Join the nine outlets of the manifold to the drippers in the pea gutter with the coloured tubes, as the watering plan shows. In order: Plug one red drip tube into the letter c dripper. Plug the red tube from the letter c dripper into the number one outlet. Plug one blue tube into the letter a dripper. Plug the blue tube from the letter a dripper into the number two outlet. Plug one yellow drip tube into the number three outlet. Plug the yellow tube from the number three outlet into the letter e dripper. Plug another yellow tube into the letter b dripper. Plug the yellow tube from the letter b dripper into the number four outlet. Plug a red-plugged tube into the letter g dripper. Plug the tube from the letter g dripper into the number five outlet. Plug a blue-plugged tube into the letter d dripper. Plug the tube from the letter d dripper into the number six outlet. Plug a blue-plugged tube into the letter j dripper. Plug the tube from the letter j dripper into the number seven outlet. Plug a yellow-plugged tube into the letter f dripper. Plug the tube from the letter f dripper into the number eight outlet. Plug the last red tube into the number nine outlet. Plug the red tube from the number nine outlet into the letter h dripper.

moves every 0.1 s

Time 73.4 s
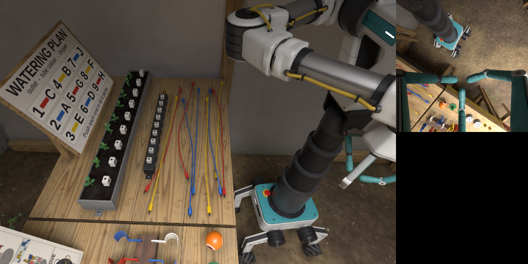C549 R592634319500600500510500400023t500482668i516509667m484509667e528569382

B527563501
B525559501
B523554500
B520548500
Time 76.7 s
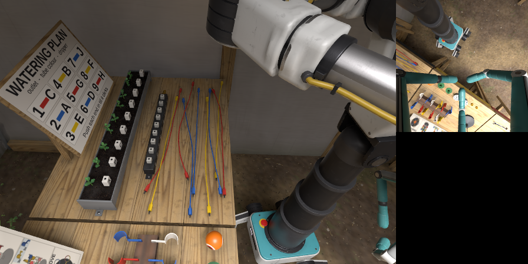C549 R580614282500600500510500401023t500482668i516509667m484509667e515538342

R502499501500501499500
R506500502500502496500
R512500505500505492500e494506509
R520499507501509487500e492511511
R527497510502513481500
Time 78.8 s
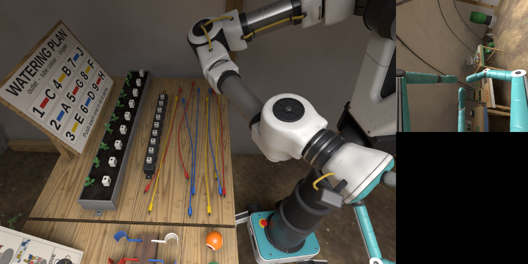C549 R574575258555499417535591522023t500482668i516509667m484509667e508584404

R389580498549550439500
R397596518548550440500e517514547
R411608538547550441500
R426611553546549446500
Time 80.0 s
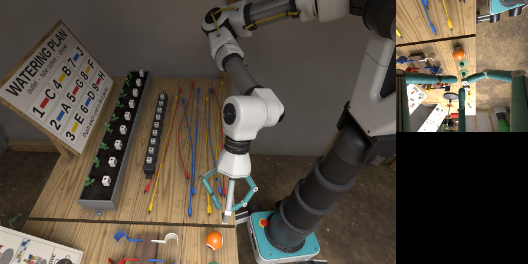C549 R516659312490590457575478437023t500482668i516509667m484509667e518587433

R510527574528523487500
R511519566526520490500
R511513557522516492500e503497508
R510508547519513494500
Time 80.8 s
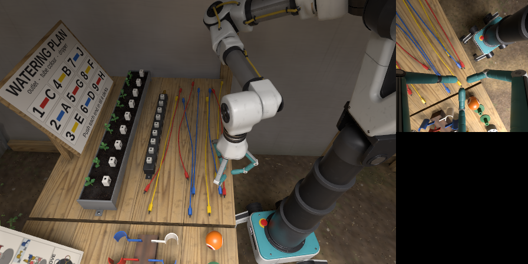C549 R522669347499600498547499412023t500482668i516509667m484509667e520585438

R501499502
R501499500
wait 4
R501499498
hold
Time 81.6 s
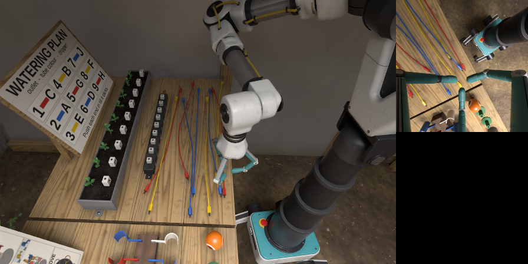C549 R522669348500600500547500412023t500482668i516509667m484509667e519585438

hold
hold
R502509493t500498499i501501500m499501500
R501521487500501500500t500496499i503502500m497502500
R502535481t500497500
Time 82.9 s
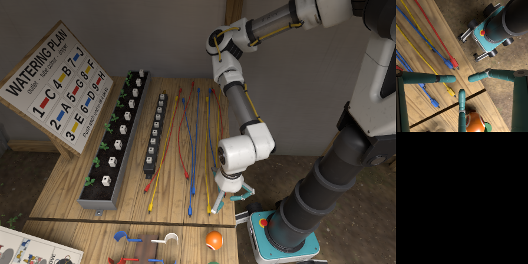C549 R522695337500600500544500410030t500479668i519511667m481511667e522599424

hold
hold
R501506499500499500500
R501513499500498500500
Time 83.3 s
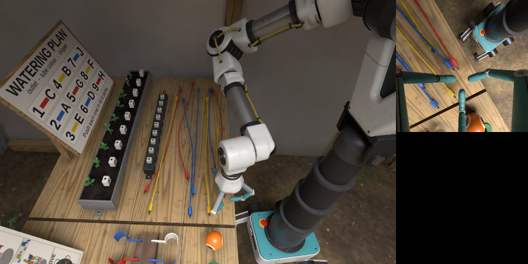C549 R522696337500600500545500410030t500479668i519511667m481511667e522600424

R501519499
R501520499500498500500
R501516499
R500511500
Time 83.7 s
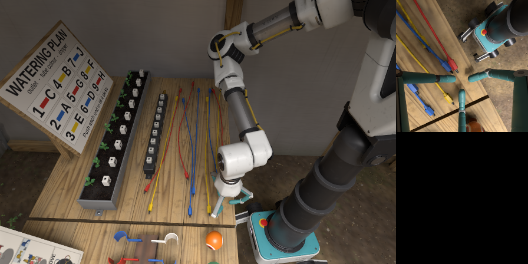C549 R522702337500600500546500411030t500479668i519511667m481511667e523602423

R501506505
R501503511
R501501517
R502500519
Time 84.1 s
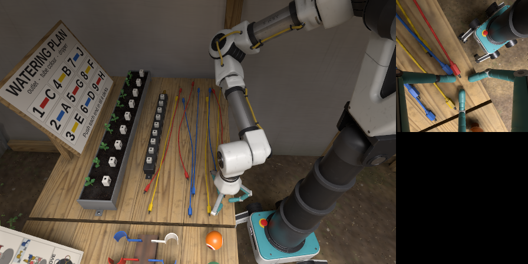C549 R522704339500600500547500412030t500479668i519511667m481511667e524602425

R502499520
R502499519e503492519
R501499519
R501499518
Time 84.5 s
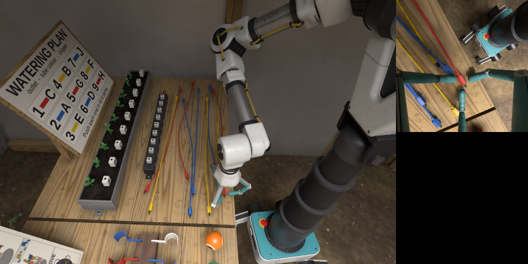C549 R522704346500600500547500412030t500479667i519511667m481511667e525600431

R501499513t500499500
R501500508t500503500i498499500m502499500
R502503503t500502499i498499499m502499499
R502505500t500504498i495497498m505497498
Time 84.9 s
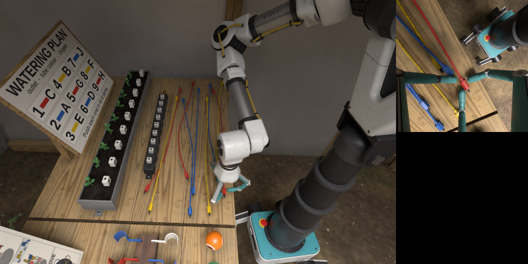C549 R522704349500600500547500412025t500482666i517510667m483510667e526599434

Rt500504498i495497498m505497498
hold
Rt500498503i501501502m499501502
R501500499t500499503
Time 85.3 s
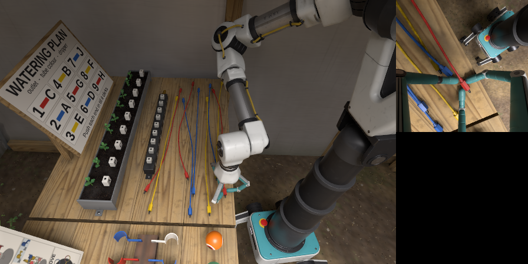C549 R523705349500600500547500412019t500484667i514508667m486508667e527600434

Rt500503502m499501502
R501500500
Rt500505500
Rt500505500
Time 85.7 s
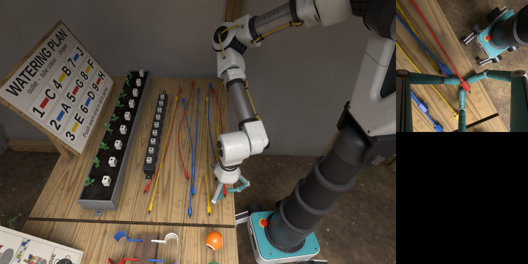C549 R522705349500600500547500411017t500489667i515509668m486509668e527600434

hold
Rt500504501
Rt500501500i499499499m501499499
Rt500502498i495497497m504497497
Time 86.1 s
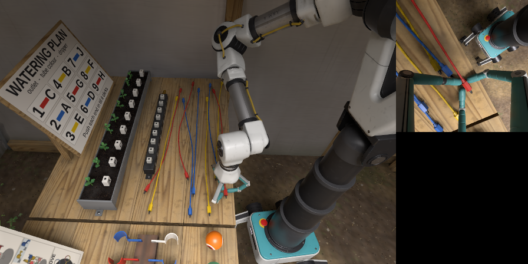C549 R523705349500600500547500412014t500493667i515509668m486508667e527600434

Ri494496497m505497497
R501499499t500503498m505497498
R501495499t500502499i497497499m502499500
R501491499i498498500m500500501
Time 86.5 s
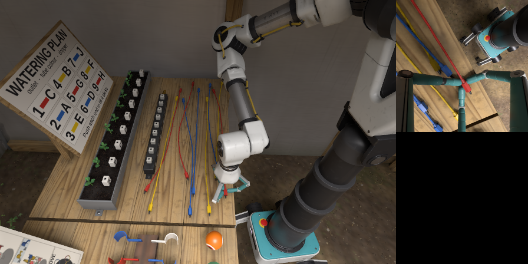C549 R523705349500600500547500412010t500493666i514508667m490505665e527600434

R500485499t500501500
R500481499i497497499
R501477499i497497498
R501474499
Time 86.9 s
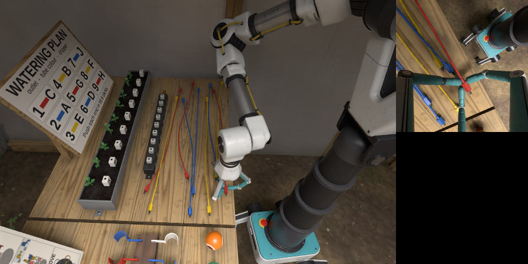C549 R523700349500600500547500412011t500493667i514508668m489505666e526598435

R501479499
hold
hold
hold
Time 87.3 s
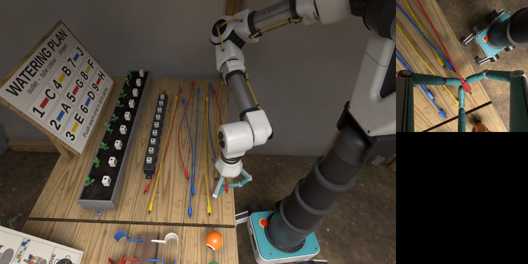C549 R523695349500600500547500411011t500493667i514508667m489505666e525596436

hold
R494493502499497503500t500503499i497497498m502500499
R488487504498493507500t500504498i495496497m504499498
R479478508497488512500m504498497
R474473510497484515500t500505498i493494497m504498498
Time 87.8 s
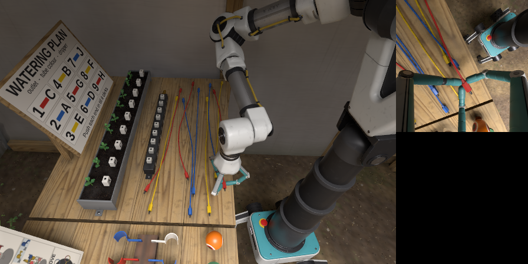C549 R519692350495600498551501414009t500494666i514508667m491505665e525594438

R468467512498481518500i493494496
R464463513498479521500t500505497i492495496
R461460514500479523500m503499499e504472528
R459459515501479524500
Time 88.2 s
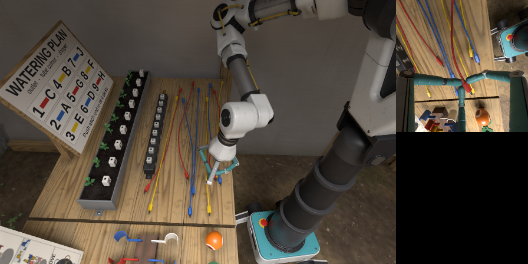C549 R507682354475597493567512427007t500495666i513509668m492504664e526587446

R459458515503479524500
R458460516505480525500
R456464517508481525500
R453470519511483525500
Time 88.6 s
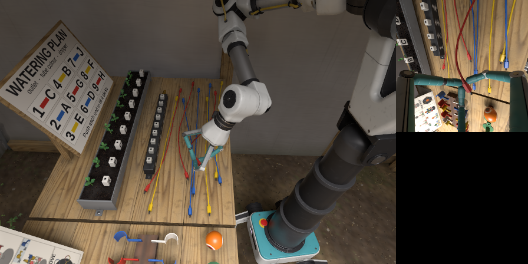C549 R492669359453588489576534444007t500495666i513509668m492504664e528579453

R449475520513485524500t500505498i492494496m503499499
R447480522515487524500
R447481522516487524500e499488505
R447482522518488524500m504499499
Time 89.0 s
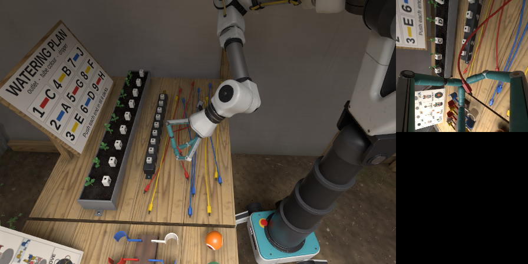C549 R474661366434574492571560463006t500495666i513509668m492503665e528576456

R448482522520488524500
R448483522521489523500
R449483521522489523500e502502501
R449483521523490523500e502504500
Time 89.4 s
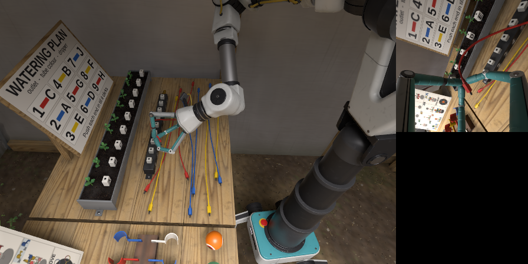C549 R456655374418557497557581487006t500495666i513509668m493503665e527573455

R450484521525490523500
R451486520526491522500t500506497i490493495m504498498e498507494
R452496518527493520500e496513489
R453506517527496517500
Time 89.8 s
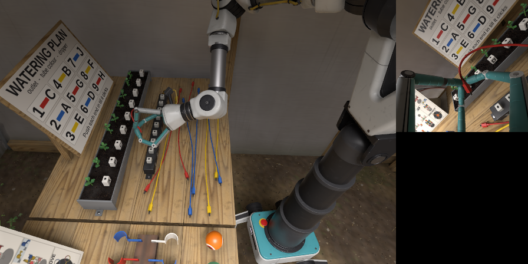C549 R440650381407537501536592516006t500496666i512510668m493503665e526576454

R457517515526499514500t500505497i492493495
R460523512523501512500t500504498m503499499
R466526509519502509500
R470525507514502507500e495525472
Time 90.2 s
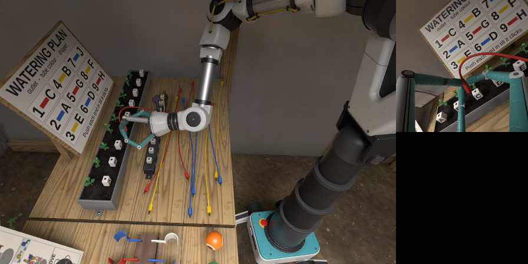C549 R426655386403522509524589540006t500495666i512510668m492503665e522582444

R477523505509501504500e501524480
R483519503e502521485
R490513502503500501500
hold
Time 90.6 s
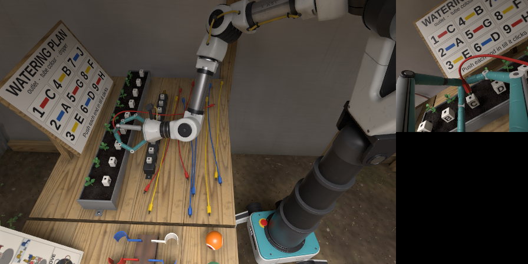C549 R419662388402518511521586547006t500495666i512510668m492503665e522589439

hold
hold
hold
hold
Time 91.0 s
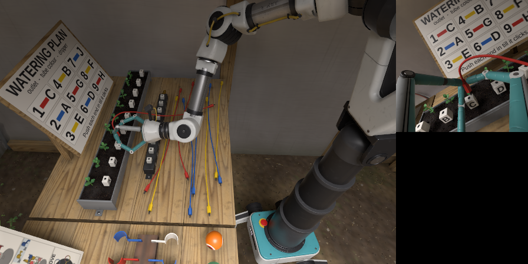C549 R419663388402518511521586547006t500495666i512510668m492503665e522590438

hold
hold
hold
hold
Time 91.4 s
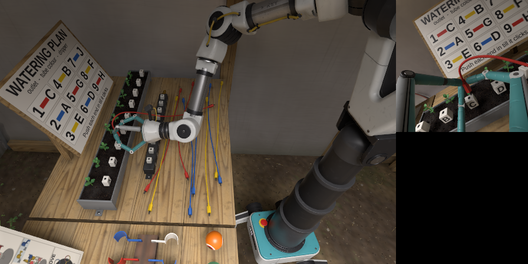C549 R419663388402518511521586547006t500495666i512510668m492503665e522590438

hold
hold
hold
hold
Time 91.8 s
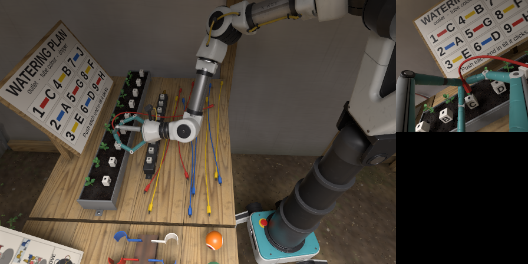C549 R419663388402518511521586547006t500495666i512510668m492503665e522590438

hold
hold
hold
R497502493502500500500
